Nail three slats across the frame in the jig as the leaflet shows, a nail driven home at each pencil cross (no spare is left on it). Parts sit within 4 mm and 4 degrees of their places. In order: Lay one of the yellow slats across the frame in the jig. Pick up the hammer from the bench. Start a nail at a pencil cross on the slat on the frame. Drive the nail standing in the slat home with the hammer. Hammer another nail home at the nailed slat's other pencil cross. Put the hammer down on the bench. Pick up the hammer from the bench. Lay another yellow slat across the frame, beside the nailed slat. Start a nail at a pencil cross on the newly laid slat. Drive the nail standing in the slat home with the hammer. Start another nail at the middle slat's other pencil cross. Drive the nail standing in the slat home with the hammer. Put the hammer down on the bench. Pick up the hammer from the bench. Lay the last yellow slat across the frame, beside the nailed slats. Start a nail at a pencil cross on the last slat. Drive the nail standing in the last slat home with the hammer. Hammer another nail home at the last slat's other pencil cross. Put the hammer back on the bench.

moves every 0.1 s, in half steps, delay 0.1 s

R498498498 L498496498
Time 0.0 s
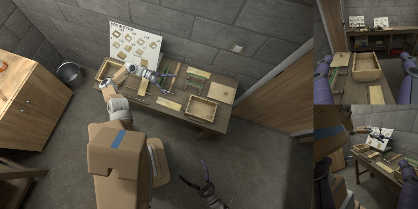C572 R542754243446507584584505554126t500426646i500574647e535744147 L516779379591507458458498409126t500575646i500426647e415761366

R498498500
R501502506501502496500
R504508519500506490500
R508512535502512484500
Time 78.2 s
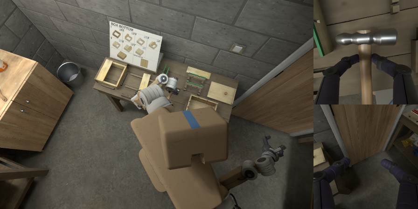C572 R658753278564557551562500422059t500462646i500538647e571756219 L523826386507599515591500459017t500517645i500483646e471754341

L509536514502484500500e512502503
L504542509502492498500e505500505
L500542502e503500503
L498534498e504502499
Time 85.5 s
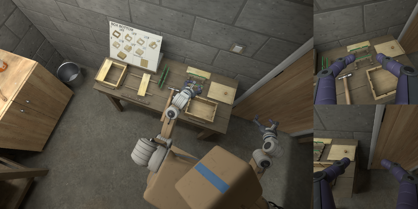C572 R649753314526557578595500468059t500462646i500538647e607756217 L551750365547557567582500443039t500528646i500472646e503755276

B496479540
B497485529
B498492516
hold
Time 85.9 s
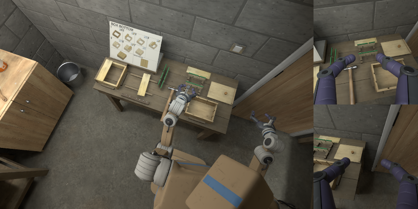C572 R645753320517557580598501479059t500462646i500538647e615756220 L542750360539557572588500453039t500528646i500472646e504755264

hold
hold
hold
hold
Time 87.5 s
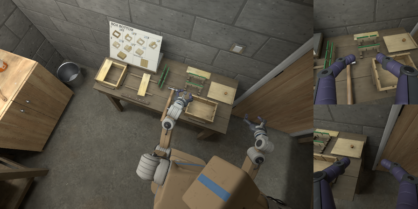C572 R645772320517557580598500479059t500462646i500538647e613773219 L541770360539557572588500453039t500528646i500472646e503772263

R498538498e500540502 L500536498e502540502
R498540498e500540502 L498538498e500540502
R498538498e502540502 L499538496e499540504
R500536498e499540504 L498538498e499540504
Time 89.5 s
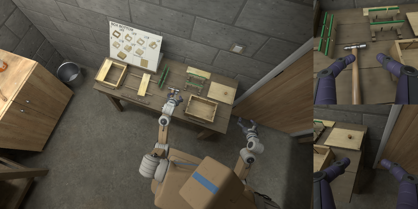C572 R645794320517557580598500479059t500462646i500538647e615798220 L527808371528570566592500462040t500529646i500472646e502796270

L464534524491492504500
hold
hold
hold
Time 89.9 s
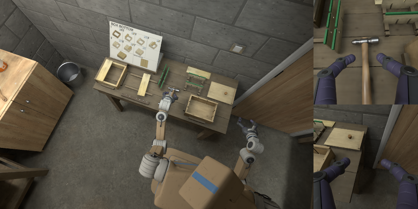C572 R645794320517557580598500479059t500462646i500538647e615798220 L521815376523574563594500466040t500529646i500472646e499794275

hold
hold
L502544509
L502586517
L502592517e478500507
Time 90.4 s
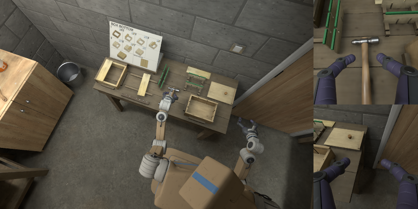C572 R645794320517557580598500479059t500462646i500538647e615798220 L521819377523574563594500466040t500529646i500472646e498794275

L501582513
L501566506
L500548500
L500524498
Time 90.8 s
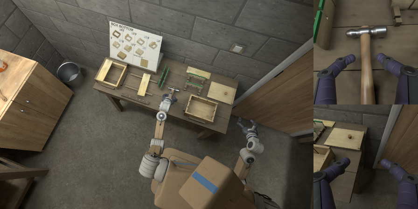C572 R645794320517557580598500479059t500462646i500538647e615798220 L521837380523574563594500466040t500529646i500472646e494794276

hold
L500498498
hold
hold
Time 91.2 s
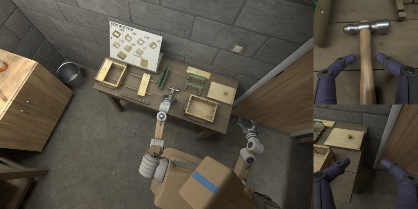C572 R645794320517557580598500479059t500462646i500538647e615798220 L521841380523574563594500466040t500529646i500472646e494794276

hold
hold
hold
L500494498
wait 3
L501498496
hold
L500500498
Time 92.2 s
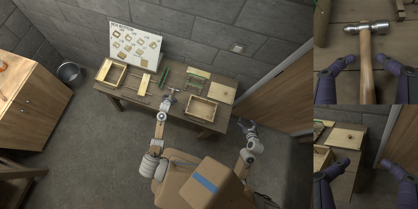C572 R645794320517557580598500479059t500462646i500538647e615798220 L521841380523574563594500466040t500529646i500472646e494794276

hold
L500500498
hold
L500500498
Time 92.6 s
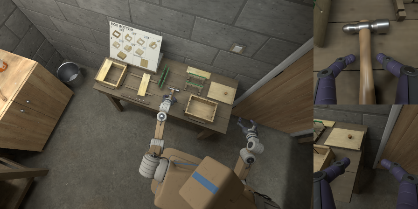C572 R645794320517557580598500479059t500462646i500538647e615798220 L521841380523574563594500466040t500529646i500472646e494794276

hold
L500498498
L498500498
hold
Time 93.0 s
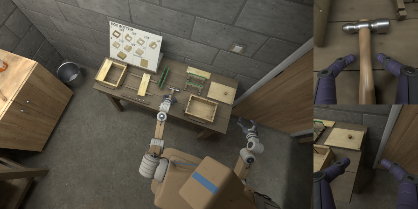C572 R645794320517557580598500479059t500462646i500538647e615798220 L521842380523574563594500466040t500529646i500472646e494794276

L500500498
hold
L500496498
hold
Li500499500
hold
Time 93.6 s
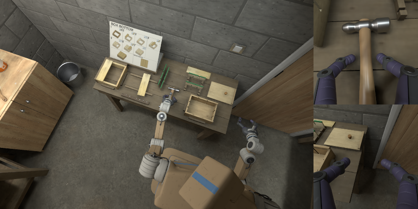C572 R645794320517557580598500479059t500462646i500538647e615798220 L521842380523574563594500466040t500529646i500472646e494794276

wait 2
L499494496t500497500i500503500
L499490494500500502500t500496500i500505500
Lt500496500
L500494498t500496500i500504500
Lt500496500i500504500
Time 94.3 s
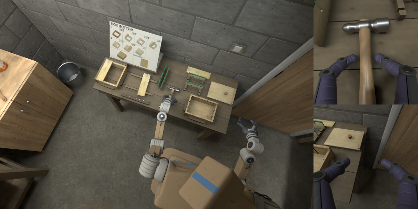C572 R645794320517557580598500479059t500462646i500538647e615798220 L521841380522575563594500466032t500525646i500476646e494795276

Lt500496500i500504500
Lt500496500i500504500
Lt500496500i500504500
Lt500496500i500504500
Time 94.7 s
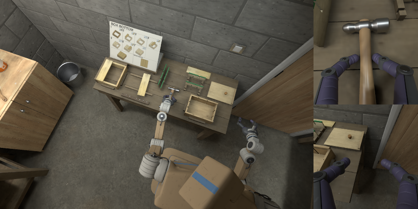C572 R645794320517557580598500479059t500462646i500538647e615798220 L521841380522575563594500466022t500519646i500481646e494794276

Lt500496500i500504500
Lt500501500i500501500
Lt500490496i500515494
Lt500480490i500529485
Lt500472485i500539476
L500494498502500502500i500537478
L503480497505500513500i500537478
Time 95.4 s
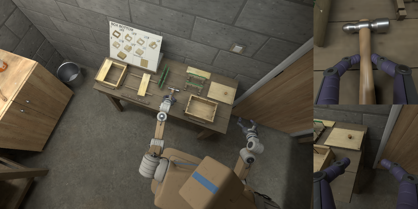C572 R645794320517557580598500479059t500462646i500538647e615798220 L521841380522575563594500466016t500517645i500484646e494794276

L507464495510500527500t500474487
L512464494513500534500
L512472492514500536500
L510478492513500534500
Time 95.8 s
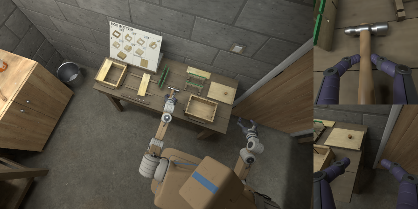C572 R645794320517557580598500479059t500462646i500538647e615798220 L522837379510573567592518466015t500516645i500484646e492794277

L510480494513500534500
L512484494513500534500
L512486492513500534500
L512486492513500534500
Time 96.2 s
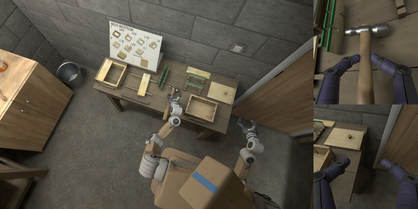C572 R645794320517557580598500479059t500462646i500538647e615798220 L524833379492567574584544469015t500516645i500484646e490792282

L512486492513500534500
L512486494513500534500
L510484494515500534500e545480517
L506476493516508528500
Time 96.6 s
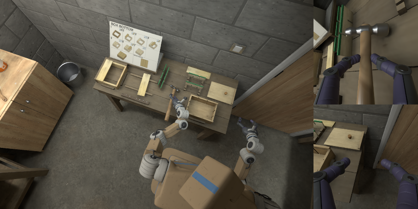C572 R645794320517557580598500479059t500462646i500538647e615798220 L526831378474554580567570475015t500516645i500484646e500787288

L503468495515518524500
L501466494513524524500
L499466496514526522500
L499464496515526522500
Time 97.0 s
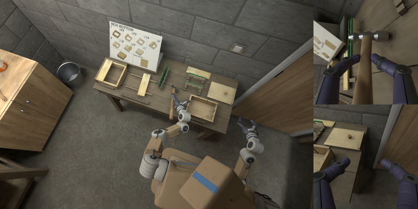C572 R645794320517557580598500479059t500462646i500538647e615798220 L527825378477540589549584475015t500516645i500484646e494787289

L498464498515526522500
L497464497514526522500
L494464499514526520500
L490464500513530515500
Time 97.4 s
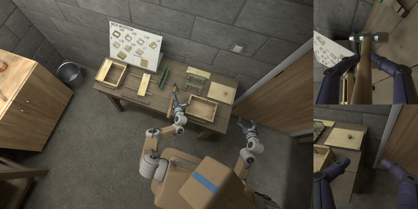C572 R645794320517557580598500479059t500462646i500538647e615798220 L527819378488530595532592475015t500516645i500484646e486787290

L485462501512532509500
L483462502511534505500e409466512
L483462502511536505500e409456514
L485462501511536507500
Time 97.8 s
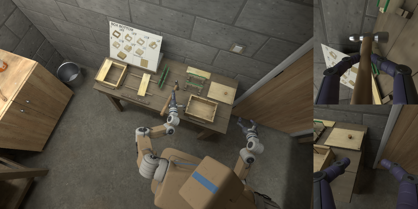C572 R645794320517557580598500479059t500462646i500538647e615798220 L525811378509522597518596477015t500516645i500484646e469782292

L493464496509536506500
L510456484509534504500
L528446467512530503500
L548442452514528501500
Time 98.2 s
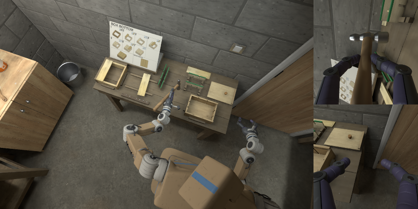C572 R644794320517557580598500479059t500462646i500538647e615798220 L524804377533516593508598480015t500516645i500484646e453773293

L562442442514526501500
L570442438512524501500
L572442436512526501500
L570444438514526501500e509494512
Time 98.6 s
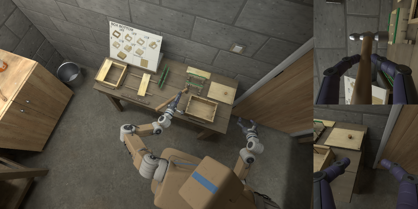C572 R644794320517557580598500479059t500462646i500538647e615798220 L537792366551509586503599488015t500516645i500484646e450771293

L570444436514524501500e513496515
L572442435512524501500e517498514
L565448441512524501500
L540466462
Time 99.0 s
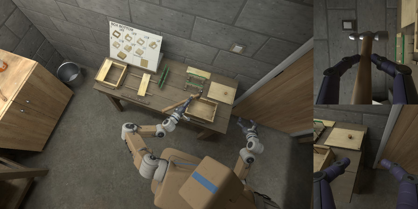C572 R644794320517557580598500479059t500462646i500538647e615798220 L553781352565503576499600496015t500516645i500484646e452770295

L514486485502506498500
L503494497
hold
hold
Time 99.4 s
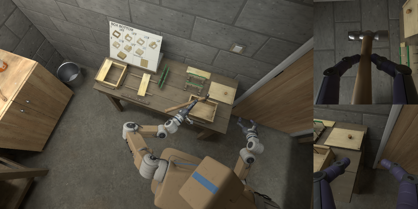C572 R645794320517557580598500479059t500462646i500538647e615798220 L558777347571501571499600499015t500516645i500484646e453770296

Le499518485
L501496496502500498500e499534467
Le501540459
L500494498e504542458
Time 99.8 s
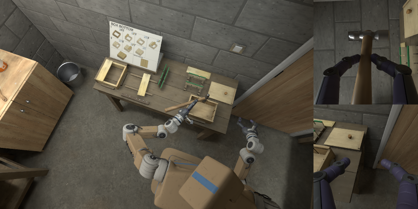C572 R645794320517557580598500479059t500462646i500538647e615798220 L558777347571501571499600500015t500516645i500484646e453774293

Le508544455
Le513542454
Le517542451
Le522542448
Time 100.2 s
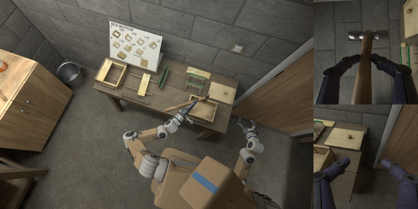C572 R645794320517557580598500479059t500462646i500538647e615798220 L558777347571501571499600500015t500516645i500484646e454782283

L498494498e529540447
Le534540448
Le529528462
hold
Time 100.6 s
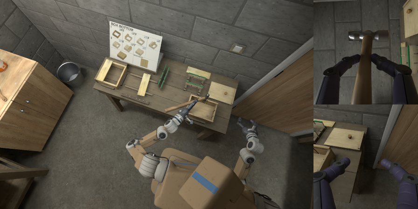C572 R645794320517557580598500479059t500462646i500538647e615798220 L558777347571500571499600500015t500516645i500484646e460791272

L500494498
hold
hold
L470516522497498495500
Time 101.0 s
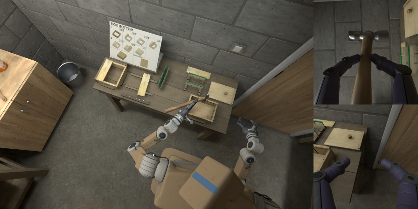C572 R645794320517557580598500479059t500462646i500538647e615798220 L558777347571500571499600500015t500516645i500484646e462793269

L442540548492498490500
L429550560491500488500
L429548558490500490500
L429548558490498490500
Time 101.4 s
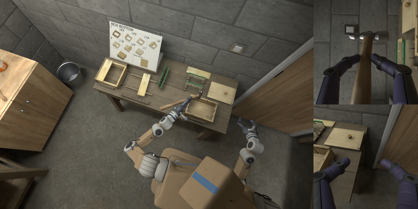C572 R645794320517557580598500479059t500462646i500538647e615798220 L548784356571500571505600495015t500516645i500484646e455790270

L431548558490498490500
L433546559490500490500
L434546557492498490500
L439550552490496490500
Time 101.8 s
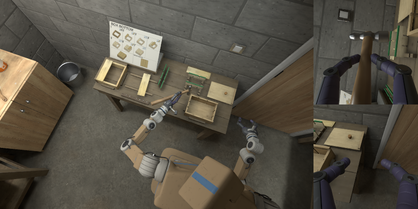C572 R644794320517557580598500479059t500462646i500538647e615798220 L533796369570500571512598487015t500516645i500484646e451786273

L451550542490492490500
L476538525492482490500
L501528504492472492500
L512526492491466494500
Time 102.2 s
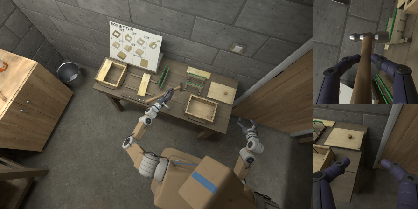C572 R644794320517557580598500479059t500462646i500538647e615798220 L522807379566500576521596482015t500516645i500484646e455787276

L517524489491464494500
L519524490493464494500
L516526491491466494500
L514528491490468490500
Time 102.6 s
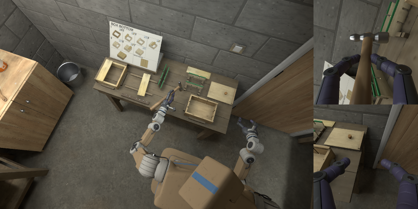C572 R645794320517557580598500479059t500462646i500538647e615798220 L525814379544503590530594482015t500516645i500484646e467795268

L510526492489470485500
L508526494490472481500i500538477
L505526495488474479500
L505526497486474478500
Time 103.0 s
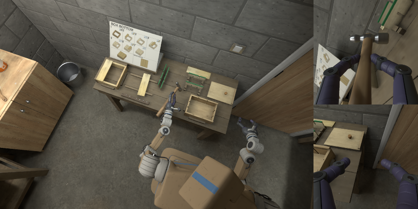C572 R645794320517557580598500479059t500462646i500538647e615798220 L526822378521509597545587482015t500516645i500484646e486799262

L502524498488476479500
L500526498489476477500
L501526496489476477500
L500520498487482476500
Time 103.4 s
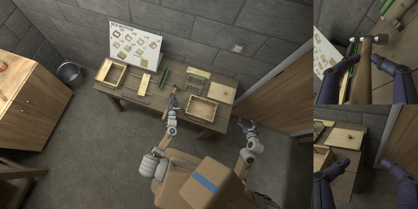C572 R645794320517557580598500479059t500462646i500538647e615798220 L526828378507515599560578484015t500516645i500484646e495799262

L496514499488488473500
L492508500489494469500
L492504500489498467500
L489504502489500467500
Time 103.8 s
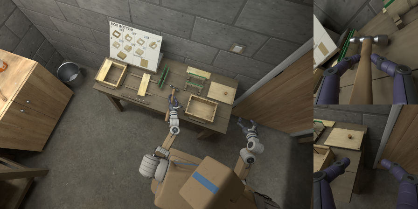C572 R645794320517557580598500479059t500462646i500538647e615798220 L525833378501524597576563484015t500516645i500484646e501798262

L489504502489500467500e481504504
L490506500489500467500
L492508500489500467500
L494508501489502467500
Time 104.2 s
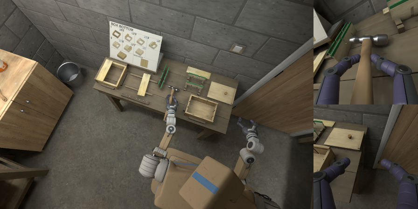C572 R645794320517557580598500479059t500462646i500538647e615798220 L523836379508532594591537479015t500516645i500484645e497799261

L492508500489502467500
L492510500489500469500
L492512500489500469500
L496512501490500471500
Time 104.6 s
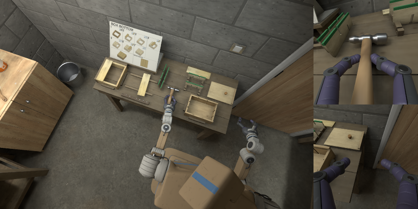C572 R645794320517557580598500479059t500462646i500538647e615798220 L521838379516537591596515477015t500516645i500484645e494799262

L496514499491500477500
L498508500495500487500
L498502498
hold
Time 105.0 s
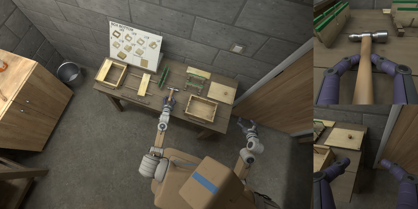C572 R645794320517557580598500479059t500462646i500538647e615798220 L521842380523539589597497477015t500516645i500484645e493799263

hold
Lt500487495i500521491
Lt500501500i500501500
Lt500502500i500498500
L500500498t500504500i500496500
Lt500509500i500490500
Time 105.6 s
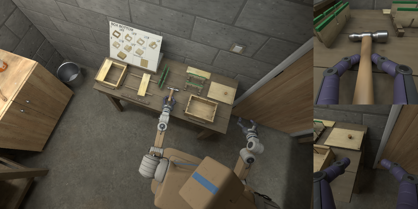C572 R645794320517557580598500479059t500462646i500538647e615798220 L521842379523539589597497477019t500519645i500483646e493799263

Lt500511500i500489500
Lt500507501i500492501
hold
hold
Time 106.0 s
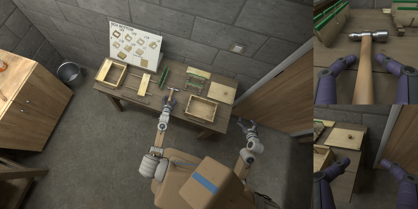C572 R645794320517557580598500479059t500462646i500538647e615798220 L521842380523539589597497477039t500529645i500473646e493799264

hold
hold
L500494498488504506500
L498492498477506509500
L498490498473506510500
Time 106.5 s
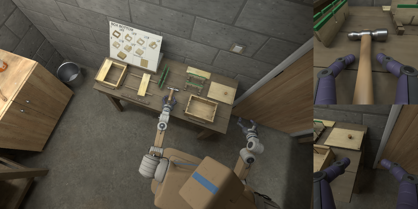C572 R645794320517557580598500479059t500462646i500538647e615798220 L521842379523545586597498475040t500529646i500472647e493799264

L499490496473506510500
L501490496473506510500
L499490496473506510500
L498490498473506508500
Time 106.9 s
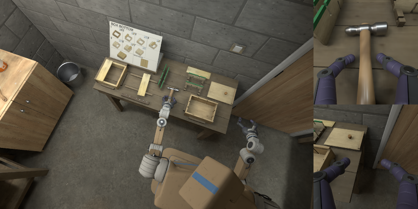C572 R645794320517557580598500479059t500462646i500538647e615798220 L521841379523563574596500471040t500529646i500472647e492798268

L498492498473504508500
L501494496484502507500
hold
hold
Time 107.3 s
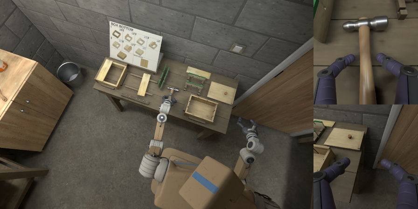C572 R645794320517557580598500479059t500462646i500538647e615798220 L520841378521574564595500469040t500529646i500472647e493795274

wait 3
L500498498
hold
L500500498
hold
